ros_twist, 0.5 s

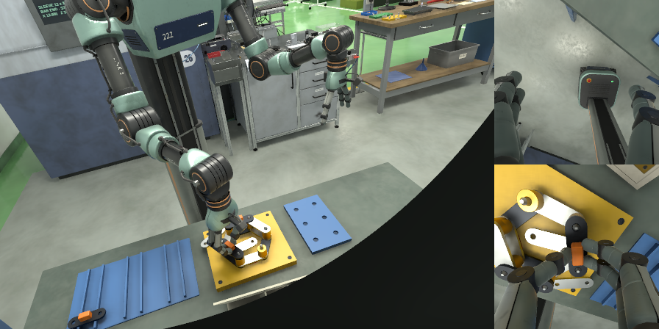R 508 -298 78, 0 -1 -100, -1 -100 1, 9, tips 0 -12 145, 12 14 146, -12 14 146. L 497 261 209, 0 0 -100, 0 -100 0, 126, tips 0 75 145, 12 -74 147, -12 -74 147. Base. Camera 937 -578 680, -61 55 -58, 73 67 -14

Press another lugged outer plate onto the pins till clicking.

right_twist: {linear: {x: 0.000, y: -0.001, z: 0.008}, angular: {x: 0.00, y: 0.00, z: 0.00}}
right_gripper: {position: 0.000}
right_thumb: {thumb_x: 0.000, thumb_y: 0.000, thumb_z: 0.000}
right_index: {index_x: 0.000, index_y: 0.000, index_z: 0.000}
right_middle: {middle_x: 0.000, middle_y: 0.000, middle_z: 0.000}
left_twist: {linear: {x: 0.001, y: 0.000, z: 0.000}, angular: {x: 0.00, y: 0.00, z: 0.00}}
left_gripper: {position: 0.126}
left_thumb: {thumb_x: 0.000, thumb_y: 0.000, thumb_z: 0.000}
left_index: {index_x: 0.000, index_y: 0.000, index_z: 0.000}
left_middle: {middle_x: 0.000, middle_y: 0.000, middle_z: 0.000}
cmd_vel: {linear: {x: 0.000, y: 0.000}, angular: {z: 0.000}}
